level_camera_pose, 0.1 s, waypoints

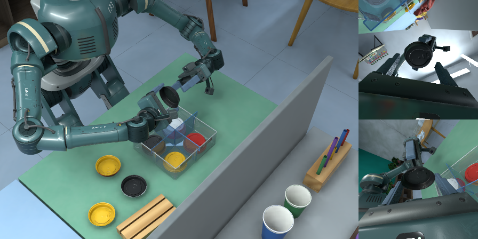R -5 1078 1045, 41 26 88, 53 71 -46, 82. L 22 1078 1083, -65 0 -76, 54 -71 -46, 91. Base. Camera 2072, 2 75 66, 100 -3 0
R499769511541526588553571454082 L506770521435500424554429454091 B500500500

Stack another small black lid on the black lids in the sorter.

R499769511540527587553571454080 L501770515436502424553429454091
